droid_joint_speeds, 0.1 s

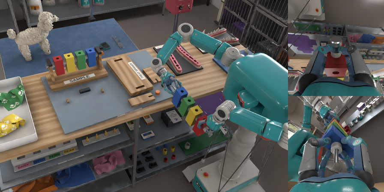R joints 83 81 -95 96 10 64 -110, 446 -226 173, -8 98 -16, 1 -16 -99, 39, tips 0 -26 123, 26 0 122, 0 27 122, -26 0 123. L joints 111 49 -92 106 -65 59 123, 425 52 133, 3 -29 -96, 65 73 -21, 36, tips 0 9 121, 10 0 122, 0 -40 123, -39 0 122. Torso joints 390. Base. Camera 1200 731 1256, -36 -63 -69, -89 45 6

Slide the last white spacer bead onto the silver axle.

[-0.01, 0.00, 0.00, -0.02, 0.00, 0.01, 0.00, 0.63, 0.000, 0.000, 0.000, -0.012, 0.000, 0.005, 0.000, 0.000, 0.000, 0.000, 0.000, 0.000, 0.00, 0.00, 0.00, 0.00, 0.00, 0.00, 0.00, 0.83, 0.000, 0.000, 0.000, 0.000, 0.000, 0.000, 0.000, 0.000, 0.000, 0.000, 0.000, 0.000, 0.000, 0.000, 0.000, 0.00]
